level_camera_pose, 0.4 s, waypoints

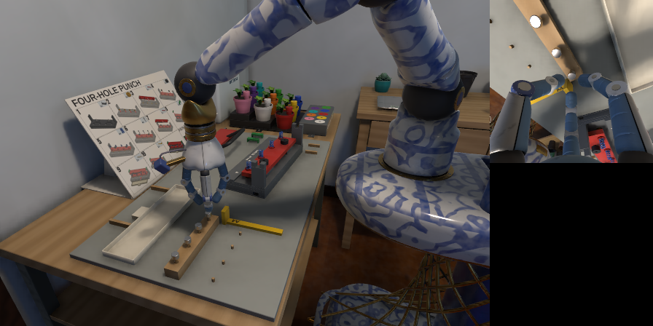R -90 367 551, 1 100 0, -16 0 99, 23, tips 0 -19 147, 17 10 147, -17 10 147. Base. Camera 453, -1 45 89, 100 3 0
R478592388501600500484500599023t500500500i500500500m500500500 B500500500

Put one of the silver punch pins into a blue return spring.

R477599388501600500484500599023
